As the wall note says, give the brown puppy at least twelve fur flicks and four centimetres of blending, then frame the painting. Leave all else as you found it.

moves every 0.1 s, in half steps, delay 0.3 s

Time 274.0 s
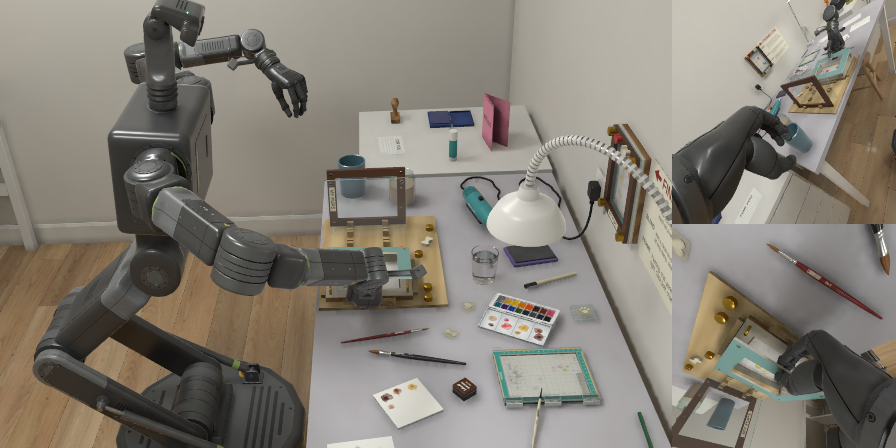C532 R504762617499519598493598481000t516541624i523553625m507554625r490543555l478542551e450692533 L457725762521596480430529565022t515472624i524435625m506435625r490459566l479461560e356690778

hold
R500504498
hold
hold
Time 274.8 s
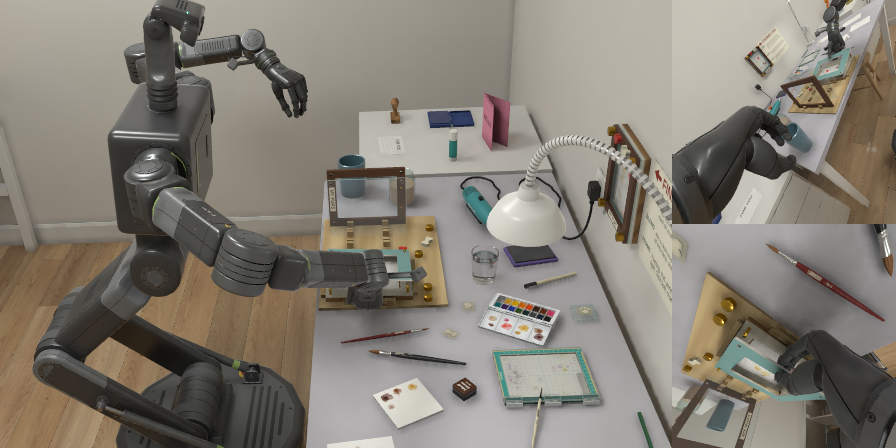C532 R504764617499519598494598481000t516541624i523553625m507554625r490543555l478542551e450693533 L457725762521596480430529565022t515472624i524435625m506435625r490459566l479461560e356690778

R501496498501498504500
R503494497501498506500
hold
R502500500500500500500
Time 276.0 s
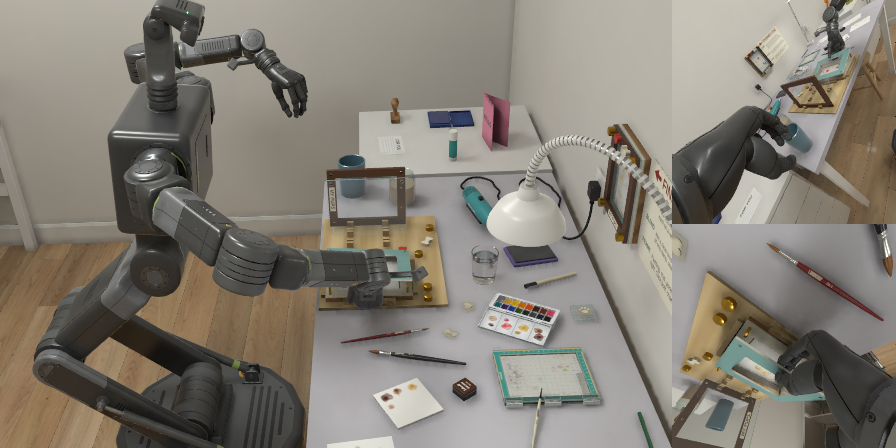C532 R504763617498519598493598481000t515541624i523553625m506554625r490543555l478542551e450693533 L457725762522596480430529565022t515472624i524435625m506435625r490459566l479461560e356690778

R498502500499502496500
R500502498501500496500e500494500
Re502496501
hold
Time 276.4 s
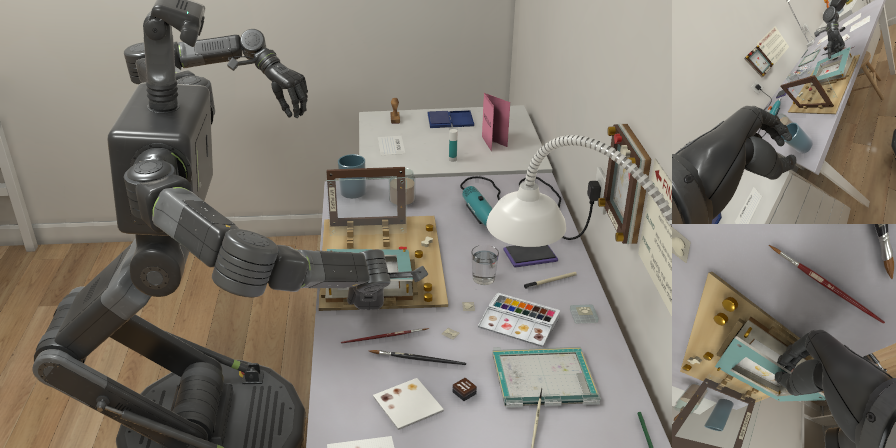C532 R505763617498519598494598481000t515541624i523553625m506553625r490543555l478542551e450693533 L457725762521596480430529565022t515472624i524435625m506435625r490459566l479461560e356690778

hold
hold
hold
Rt502532483i497482492
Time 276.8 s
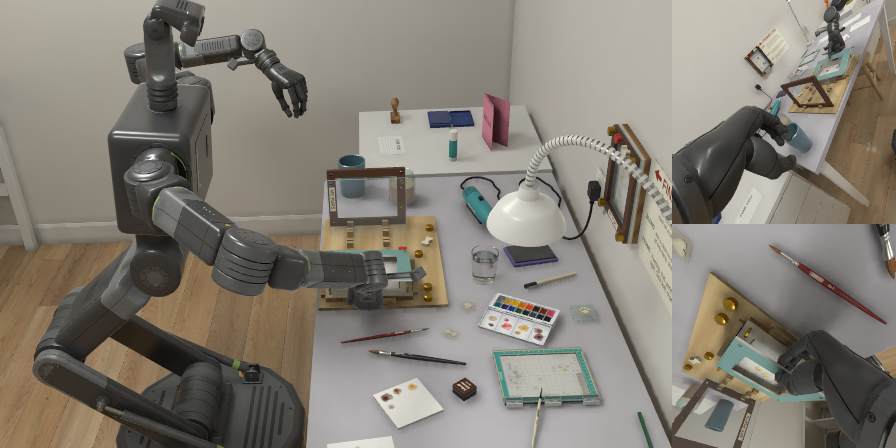C532 R504764617498519598496598481000t515541624i523553625m506553625r490543555l478542551e450692533 L457725762521596480430529565022t515472624i524435625m506435625r490459566l479461560e356691778

hold
hold
R500498498496500499500
R500498500493500496500
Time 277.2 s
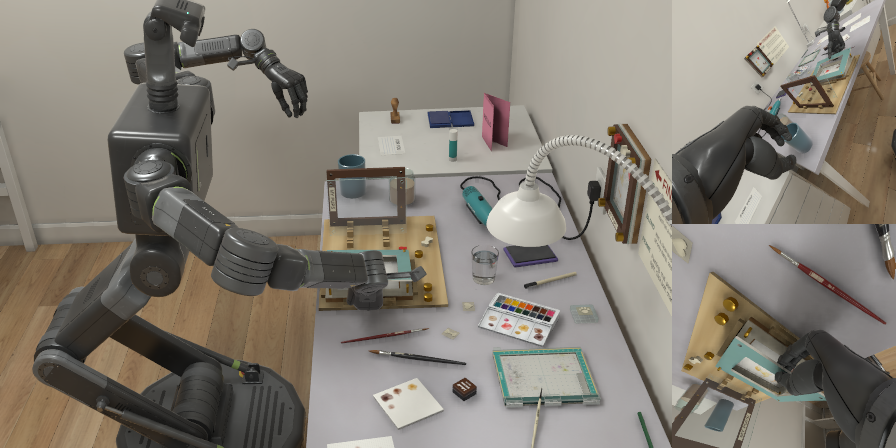C532 R504764617498519598496598481000t515541624i522553625m506553625r490543555l478542551e450692533 L457725762521596480430529565022t515472624i524435625m506435625r490459566l479461560e356691777

R498496500490498494500
R498496500488500494500t502524489i500484493m500487492
R499492502483502498500t500508497i500495498m500495498e505474505
R499488504475504500500t500499500i500501500m499500500e511466512
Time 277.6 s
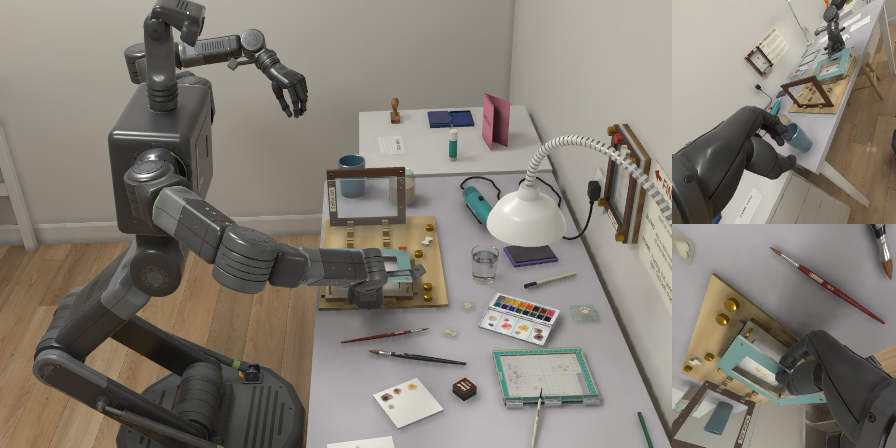C532 R505764617499521598498598479000t514541624i520554626m506553625r490543555l478542551e450691533 L457725762521596480430529565022t515472624i524435625m506435625r490459566l479461560e356691777

R497492507463504500500i499502500m497502500e519466520
R497502507455502500500t500499500i499502500m499502500e530468532
R499510506455500500500t500498500i499502500m499502500e539472542
R503510503457500500500t500494500i500505500m499505500r500499501l500499501e539472546
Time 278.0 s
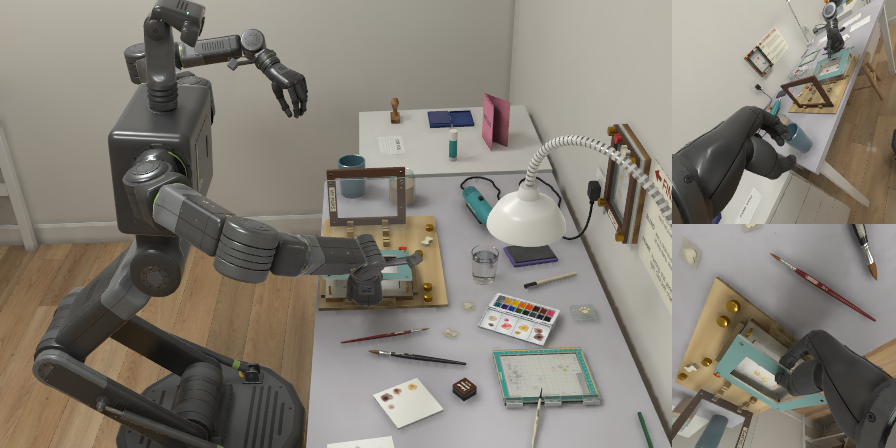C532 R505763617501533594500594467000t514539624i520555626m507554625r490543555l478542551e452686535 L457725762521596480430529565022t515472624i524435625m506435625r490459566l479461560e356691777

R502510500461500501500t500491500i501507500m500508500r500499502l500500503e535472545
R501508498469500499500t500493500i503506499m501506500r500498506l501498505e527482537
R501506496477500499500t500497500i503503499r500499504l500499503e518496525
R501506494486500501500i503500500r500499507l501498505
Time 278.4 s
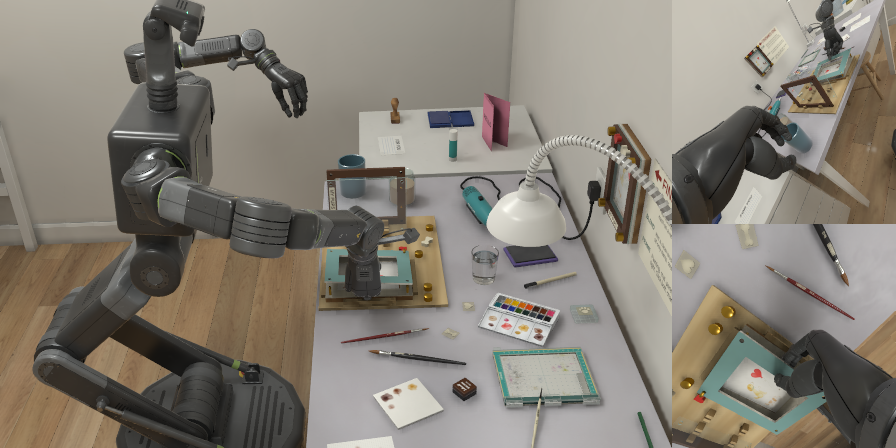C532 R504765618501561579499579439007t514536624i519558626m505558625r490543556l478542551e458680542 L457725762521596480430529565022t515472624i524435625m506435625r490459566l479461560e356690778

R500504492490500500500r500499505
R500502492492500500500
R500502492i501499500r500500502l500500501
R500502492498500500500
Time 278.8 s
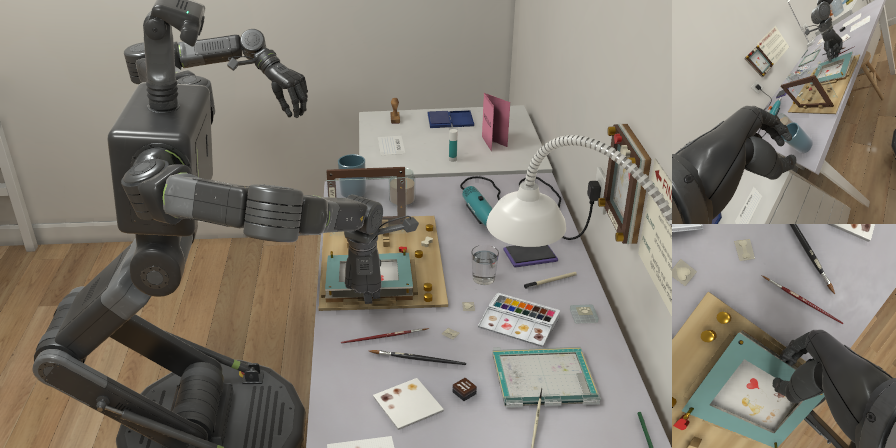C532 R504767617501574567499567426019t514530624i522564625m506564625r490541562l478540556e463678548 L457725762522596480430530565022t515472624i524435625m506435625r490459566l479461560e356690778

R500502490
R500504490
R500504492
R500504492i500501500
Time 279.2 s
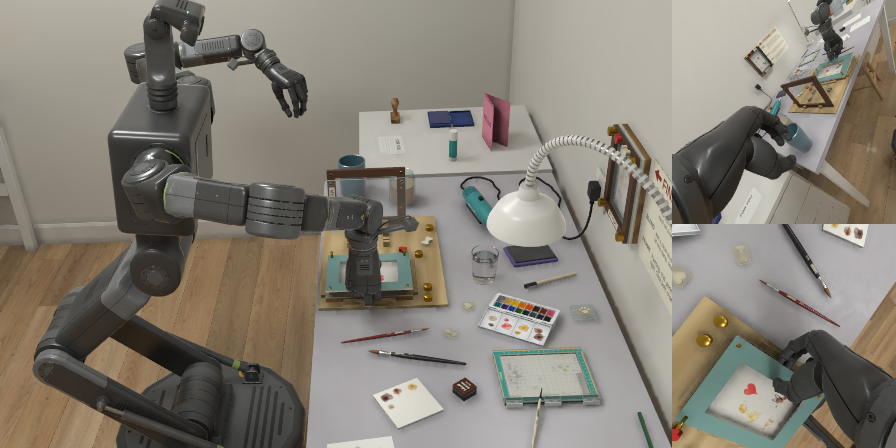C532 R504768615501577564499564423018t515530624i524563626m506564625r490540566l478539559e463677549 L457725762521596480430529565022t515472624i524435625m506435625r490459566l479461560e356690778

R501502487
R501498485
hold
hold
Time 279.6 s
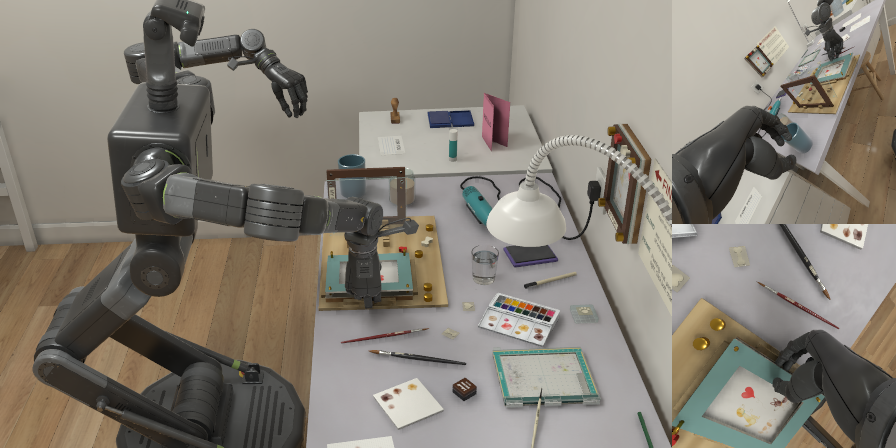C532 R504769614501577564499564423017t515530624i524562625m506563625r490540566l478539559e463678548 L457725762521596480430529565022t515472624i524435625m506435625r490459566l479461560e356690778

hold
R501464504497492497500t500499500i500501500m500501500
R503430512494480493500
R507420531488452482500i500501500
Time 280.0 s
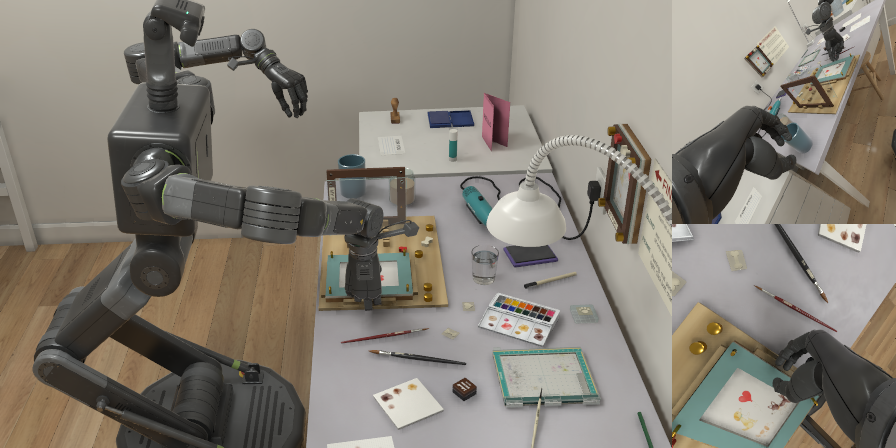C532 R504769612501577564499564423018t515530624i524563625m506564625r490540566l478539559e462678547 L457725762521596480430529565022t515472624i524435625m506435625r490459566l479461560e356690778

R508432552480424474500
R509440564474410469500e520452553
R509442566474408467500e516450554
R509446564474410467500e511454547
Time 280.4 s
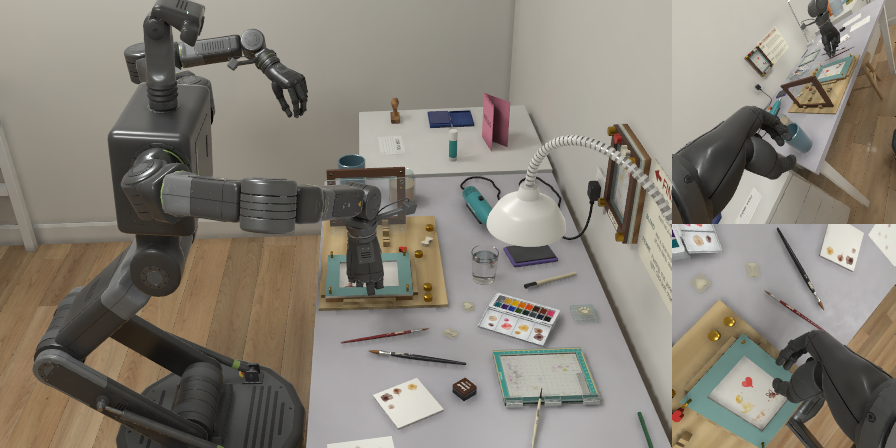C532 R505760614498579562509562422020t514529624i524564625m506564625r490540566l478539559e461672548 L457725762521596480430529565022t515472624i524435625m506435625r490459566l479461560e356690778

R506446562476408467500e506458544
R504448563476408467500e503462540
R503448567478406468500t501502500i500498500m500498500e500464535
R500452572483404469500t501506499i499497499m500497499r500500499e498472529
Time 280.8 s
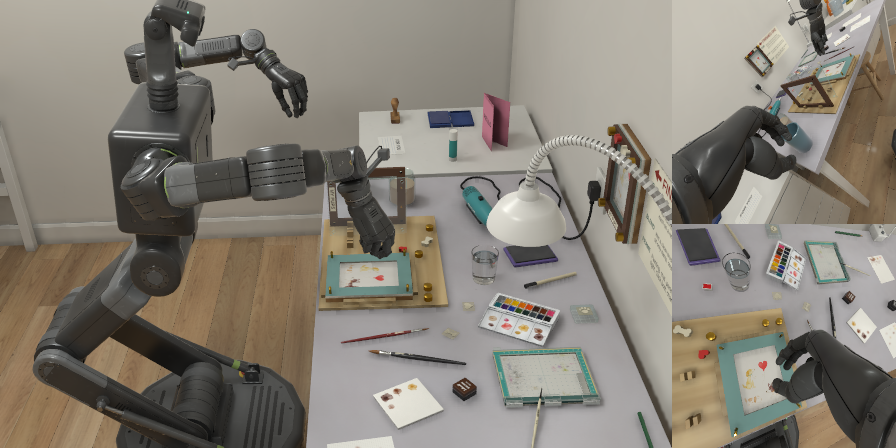C532 R506746628483592536574536443020t514529624i524564625m506565625r490540566l478539559e465662559 L457725762521596480430529565022t515472624i524435625m506435625r490459566l479461560e356690778

R496458573485404473500t500501500i500499500m500499500r500499500e499480521
R493468576491404478500r500499500e504494516
R490474580494402483500r500500501e510506516
R490484580500408490500r500501500e516518517
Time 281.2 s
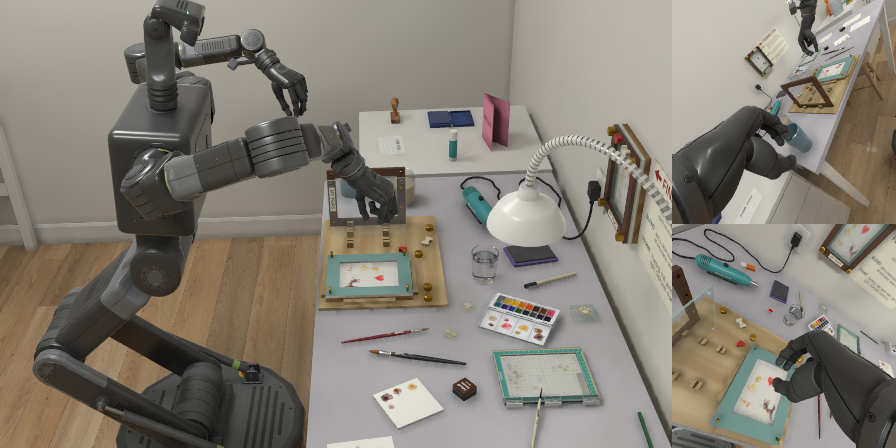C532 R507736641490599510600510501016t515531624i524563625m506563625r490540566l478539559e465655566 L457725762521596480430529565022t515472624i524435625m506435625r490459566l479461560e356690777

R489490576503416495500e521528520
R490492574503420497500e530548522
R488492575504420499500e544592521
R488492571504422499500e548624528
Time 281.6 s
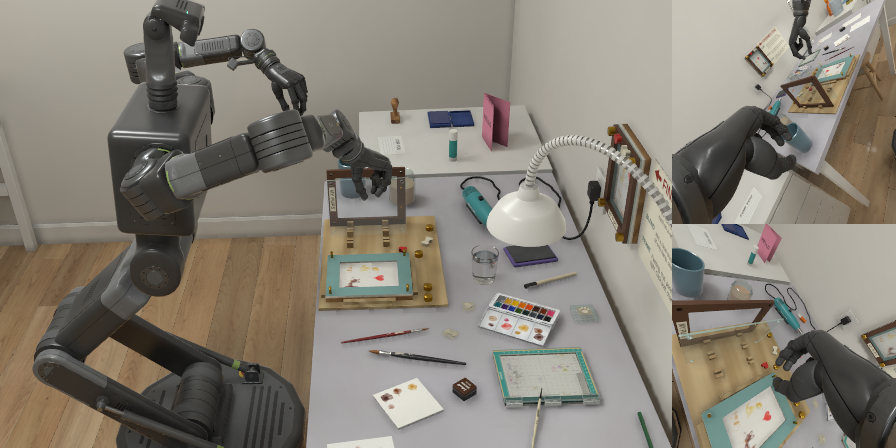C532 R506730658500600500577500564017t515531624i524563625m506563625r490540566l478539559e467655570 L457725762522596480430529565022t515472624i524435625m506435625r490459566l479461560e356690777

R489496560504430499500e540620542
R491494551503440497500
R493500532502462500500
hold
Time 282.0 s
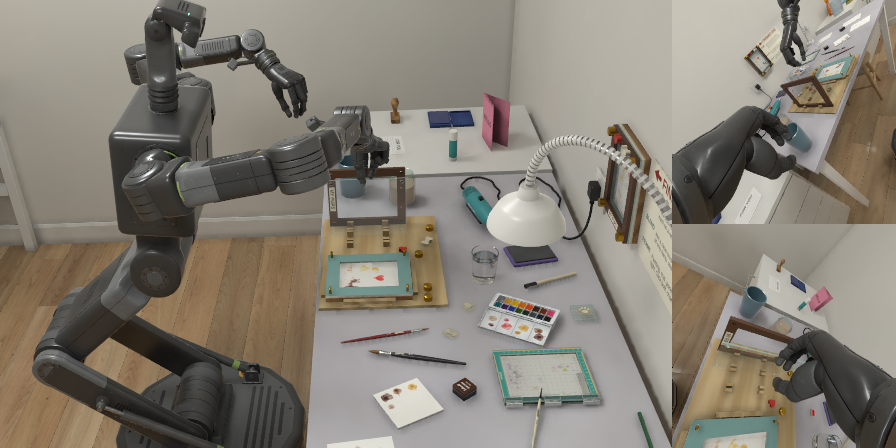C532 R504729672500600502536498593017t515531624i524563625m506563625r490540566l478539559e475672575 L457726762521596480430529565022t515472624i524435625m506435625r490459566l479461560e356691777

hold
hold
hold
hold
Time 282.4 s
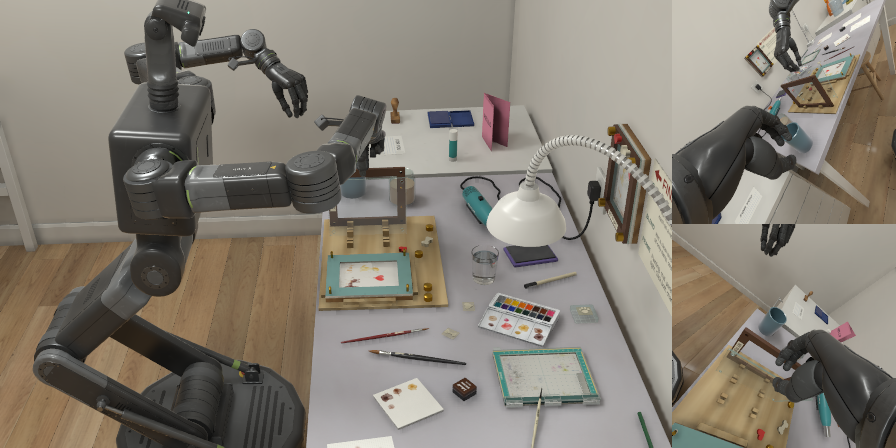C532 R502728682500600504501496600017t515531624i524563625m506563625r490540566l478539559e479682582 L457725762521596480430529565022t515472624i524435625m506435625r490459566l479461560e356691777

R501500498
hold
hold
hold
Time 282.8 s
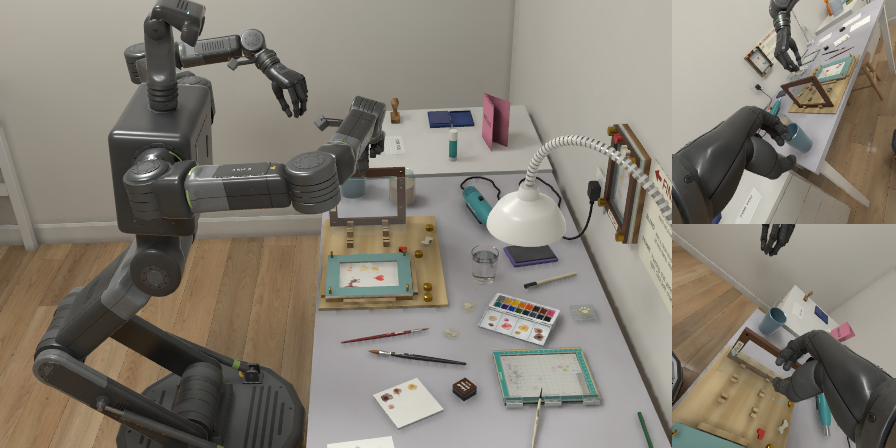C532 R502728681500600504502496600017t515531624i524563625m506563625r490540566l478539559e478682582 L457725762521596480430529565022t515472624i524435625m506435625r490459566l479461560e356690777

hold
hold
hold
R500522500t500502500i500498500m500499500
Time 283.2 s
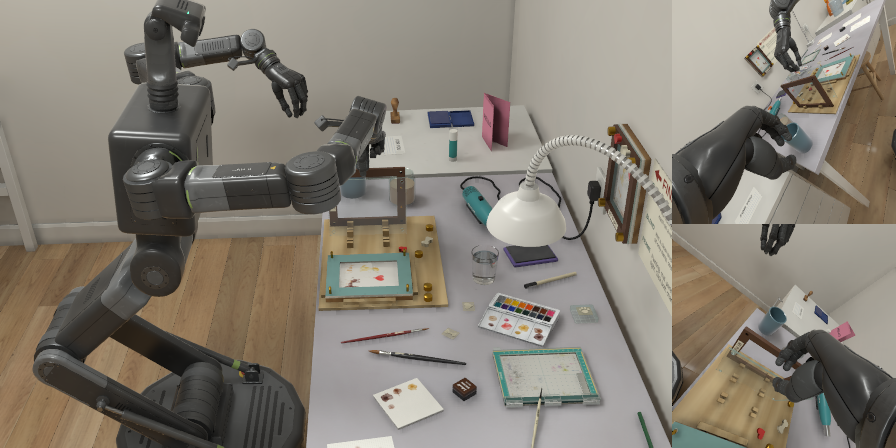C532 R502729681500600504502496600017t515531624i524563625m506563625r490540566l478539559e478683582 L457725762521596480430529565022t515472624i524435625m506435625r490459566l479461560e356691777

R500544500498500499500t501510497i499495498m500495498r500500498l501500499
R500550498t500503499i500498499m500498499r500499500l501500500
R501538498t500498501i500501501m500500501r500500501
R500522498m500502501r500500501l500500501
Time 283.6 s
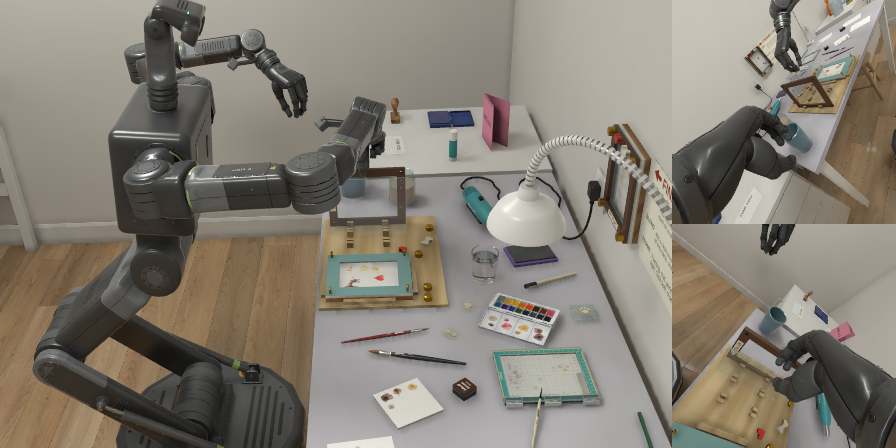C532 R503730681500600504502496600017t515531624i524563625m506563625r490540566l478539559e479683582 L457725762521596480430529565022t515472624i524435625m506435625r490459566l479461560e356690777

hold
hold
Rt500503500i500495499m500497500
Rt500506500i500493499m500495500
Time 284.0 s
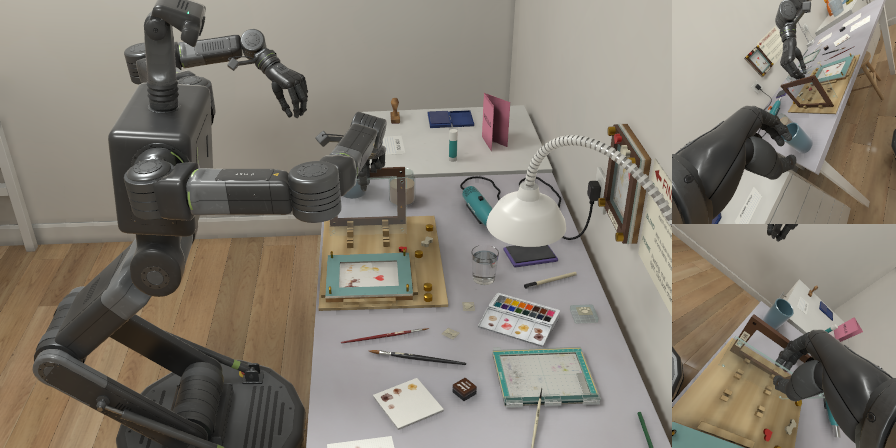C532 R503739681500600503502497600014t515533624i524562626m506561625r490540566l479539559e479688582 L457725762521596480430529565022t515472624i524435625m506435625r490459566l479461560e356691777

Rt500506500
Rt500505500i500495500m500495500
Rt500505500i500496500m500495500
Rt500505500i500495500m500495500
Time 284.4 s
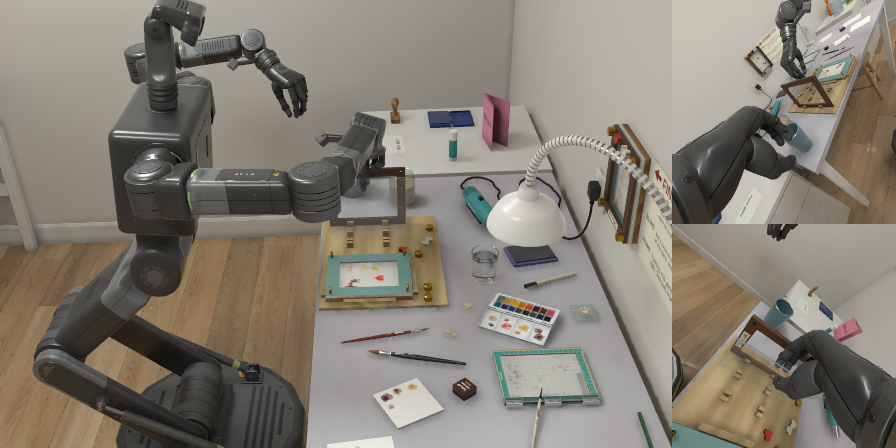C532 R503739681500600503502497600009t515535625i524558625m506559625r490540566l479539560e479688582 L457725762521596480430529565022t515472624i524435625m506435625r490459566l479461560e356691777

Rt501509496i499496498m500497498
Rt503528486i497488494m499489493r500500497l500501498
Rt506543473i494480489m498481487l501500497
Rt507545469i494477487m498479486r500500497l501500497
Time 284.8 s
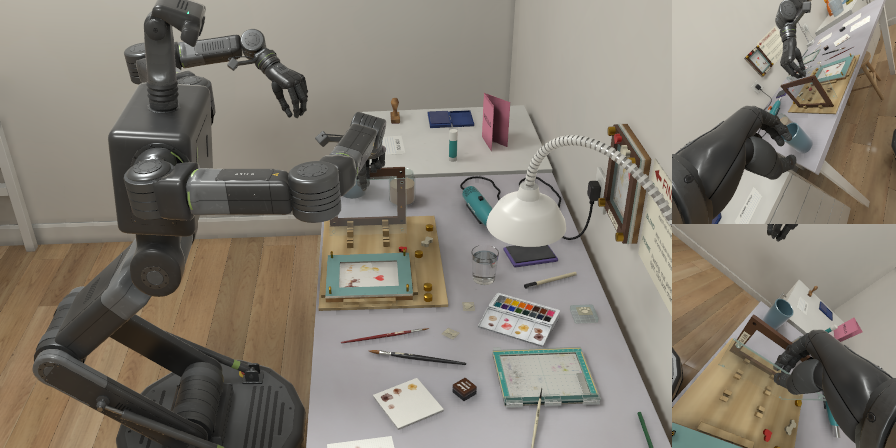C532 R503738681500600503502497600001t515538625i524554626m506554626r490540566l479539560e479688582 L457725762521596480430529565022t515472624i524435625m506435625r490459566l479461560e356691777

Rt507544470i493476487m498479486r500500497l501500498
Rr500500497l500500498
Rr500500497l500500498
Rr500500497l500500498
